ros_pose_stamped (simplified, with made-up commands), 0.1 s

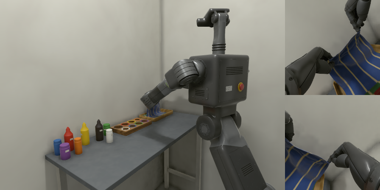R 735 -187 187, 48 16 -86, 82 28 50, 0, tips 12 55 120, 21 43 123, 1 52 127, -13 47 122, -28 49 110. L 675 -26 148, 49 -2 -87, -87 3 -49, 0, tips 15 -54 119, 21 -58 126, 3 -52 124, -13 -49 122, -27 -51 109. Base. Camera -572 827 448, 84 -53 -16, -54 -84 -3
right_pose: {position: {x: 0.7346, y: -0.1869, z: 0.1874}, orientation: {x: 0.561, y: 0.786, z: 0.211, w: 0.152}}
right_gripper: {position: 0.0000}
right_thumb: {thumb_x: 0.0117, thumb_y: 0.0554, thumb_z: 0.1198}
right_index: {index_x: 0.0210, index_y: 0.0427, index_z: 0.1229}
right_middle: {middle_x: 0.0008, middle_y: 0.0517, middle_z: 0.1274}
right_ring: {ring_x: -0.0126, ring_y: 0.0468, ring_z: 0.1218}
right_little: {little_x: -0.0278, little_y: 0.0491, little_z: 0.1097}
left_pose: {position: {x: 0.6745, y: -0.0257, z: 0.1479}, orientation: {x: -0.674, y: 0.695, z: -0.183, w: 0.173}}
left_gripper: {position: 0.0000}
left_thumb: {thumb_x: 0.0149, thumb_y: -0.0536, thumb_z: 0.1187}
left_index: {index_x: 0.0212, index_y: -0.0582, index_z: 0.1262}
left_middle: {middle_x: 0.0030, middle_y: -0.0522, middle_z: 0.1237}
left_ring: {ring_x: -0.0126, ring_y: -0.0491, ring_z: 0.1217}
left_little: {little_x: -0.0274, little_y: -0.0513, little_z: 0.1095}
base: {forward: 0.0000, left: 0.0000, turn_left: 0.000}

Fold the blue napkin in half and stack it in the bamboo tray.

right_pose: {position: {x: 0.7419, y: -0.1833, z: 0.1773}, orientation: {x: 0.562, y: 0.785, z: 0.211, w: 0.153}}
right_thumb: {thumb_x: 0.0188, thumb_y: 0.0762, thumb_z: 0.1075}
right_index: {index_x: 0.0183, index_y: 0.0297, index_z: 0.1158}
right_middle: {middle_x: 0.0048, middle_y: 0.0388, middle_z: 0.1204}
right_ring: {ring_x: -0.0125, ring_y: 0.0475, ring_z: 0.1218}
right_little: {little_x: -0.0277, little_y: 0.0495, little_z: 0.1097}
left_pose: {position: {x: 0.6817, y: -0.0220, z: 0.1387}, orientation: {x: -0.674, y: 0.695, z: -0.183, w: 0.173}}
left_thumb: {thumb_x: 0.0187, thumb_y: -0.0697, thumb_z: 0.1093}
left_index: {index_x: 0.0194, index_y: -0.0377, index_z: 0.1176}
left_middle: {middle_x: 0.0041, middle_y: -0.0461, middle_z: 0.1207}
left_ring: {ring_x: -0.0126, ring_y: -0.0490, ring_z: 0.1217}
left_little: {little_x: -0.0273, little_y: -0.0513, little_z: 0.1095}
base: {forward: 0.0000, left: 0.0001, turn_left: 0.000}
